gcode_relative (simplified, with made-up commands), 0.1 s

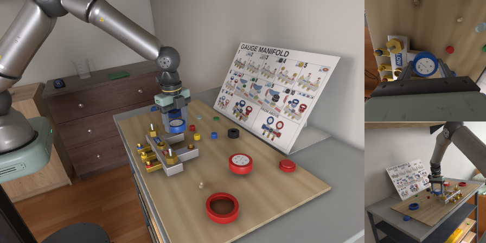R 575 -217 70, 0 0 -100, 98 21 0, 63. Camera 349 -864 439, 32 83 -46, 91 -41 -11

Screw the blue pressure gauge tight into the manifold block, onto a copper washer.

G91 G1 X0.0 Y0.1 Z0.0 A0.0 B0.0 C-12.4 S52.9
